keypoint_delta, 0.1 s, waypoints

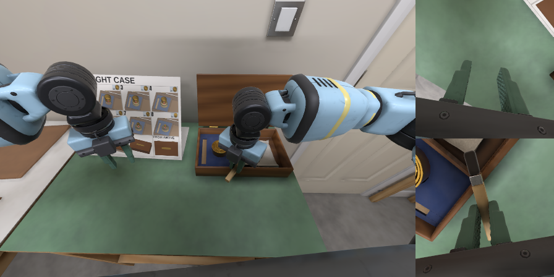R 86 387 247, 0 100 0, 79 -1 -62, 13. L -231 333 232, -1 100 0, 90 1 43, 35. Base. Camera 483, 0 73 69, 100 0 0

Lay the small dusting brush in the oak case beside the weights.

R451502548506500490493500517 L501500500495501499504501503 B500500500
